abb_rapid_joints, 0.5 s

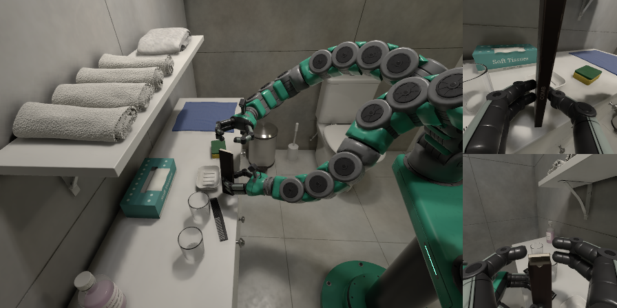R joints -21 18 27 17 59 27 -36, 753 12 233, 21 98 0, 98 -21 0, 35, tips 0 -27 130, 12 25 131, -12 25 131. L joints -10 14 -29 34 19 -22 136, 747 35 79, 92 -26 -28, -26 -96 2, 10, tips 0 14 146, 12 -13 147, -12 -12 147. Camera 564 567 656, 24 -73 -64, -96 -28 -4
T_ROB_R: MoveAbsJ [-20.6,17.5,26.8,16.7,58.8,27.4,-36.2], vmax, fine, tool0;
T_ROB_R: g_MoveTo 35.1;
T_ROB_R: Set_thumb [0.0,-26.9,129.7];
T_ROB_R: Set_index [11.5,25.2,130.9];
T_ROB_R: Set_middle [-11.5,25.3,131.0];
T_ROB_L: MoveAbsJ [-9.6,13.6,-29.4,33.8,19.4,-21.6,135.9], vmax, fine, tool0;
T_ROB_L: g_MoveTo 9.9;
T_ROB_L: Set_thumb [0.0,14.5,145.7];
T_ROB_L: Set_index [11.5,-12.6,146.7];
T_ROB_L: Set_middle [-11.5,-12.5,146.7];

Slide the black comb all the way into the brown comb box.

T_ROB_R: MoveAbsJ [-16.7,16.9,22.8,16.1,51.8,27.4,-34.4], vmax, fine, tool0;
T_ROB_R: g_MoveTo 35.2;
T_ROB_R: Set_index [11.5,25.0,131.0];
T_ROB_R: Set_middle [-11.5,25.1,131.0];
T_ROB_L: MoveAbsJ [-5.7,12.2,-28.7,35.2,10.5,-23.9,138.0], vmax, fine, tool0;
T_ROB_L: g_MoveTo 0.0;
T_ROB_L: Set_thumb [0.0,8.2,143.0];
T_ROB_L: Set_index [11.5,-7.1,144.7];
T_ROB_L: Set_middle [-11.5,-7.0,144.7];
